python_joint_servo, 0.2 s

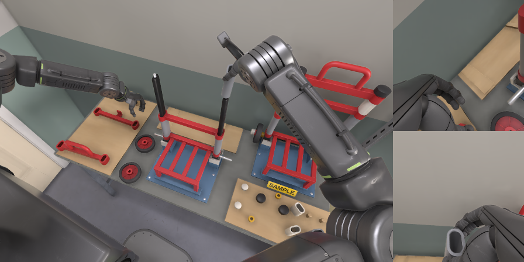R joints 92 48 -72 109 68 -68 87, 572 -104 529, 11 55 -82, 98 -22 -1, 32, tips 13 16 104, 20 62 106, 5 61 105, -8 36 47, -18 35 43. L joints 89 50 -123 90 68 -36 55, 549 272 188, -22 -7 -97, -98 2 21, 31, tips 13 -17 104, 20 -61 106, 6 -61 105, -9 -34 55, -18 -33 50. Torso joints 823. Base. Camera 154 -222 890, 50 26 -83, 46 -89 0
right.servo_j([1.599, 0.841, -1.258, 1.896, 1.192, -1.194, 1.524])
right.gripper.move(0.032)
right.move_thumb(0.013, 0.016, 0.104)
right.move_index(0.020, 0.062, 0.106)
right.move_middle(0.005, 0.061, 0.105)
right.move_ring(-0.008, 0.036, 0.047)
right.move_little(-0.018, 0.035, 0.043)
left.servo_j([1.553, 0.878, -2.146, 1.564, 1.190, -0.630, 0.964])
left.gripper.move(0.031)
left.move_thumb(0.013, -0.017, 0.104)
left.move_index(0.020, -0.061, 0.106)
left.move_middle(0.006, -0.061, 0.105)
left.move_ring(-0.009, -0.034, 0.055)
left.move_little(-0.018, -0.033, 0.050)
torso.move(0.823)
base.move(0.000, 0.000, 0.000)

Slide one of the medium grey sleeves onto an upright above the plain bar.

right.servo_j([1.665, 0.799, -1.327, 1.909, 1.123, -1.287, 1.668])
right.gripper.move(0.017)
right.move_thumb(0.014, 0.027, 0.103)
right.move_index(0.019, 0.056, 0.105)
right.move_middle(0.005, 0.055, 0.104)
right.move_ring(-0.009, 0.036, 0.047)
right.move_little(-0.018, 0.035, 0.042)
left.servo_j([1.551, 0.878, -2.146, 1.563, 1.190, -0.628, 0.964])
left.move_thumb(0.013, -0.016, 0.104)
left.move_index(0.020, -0.062, 0.105)
left.move_ring(-0.009, -0.034, 0.056)
left.move_little(-0.018, -0.033, 0.049)
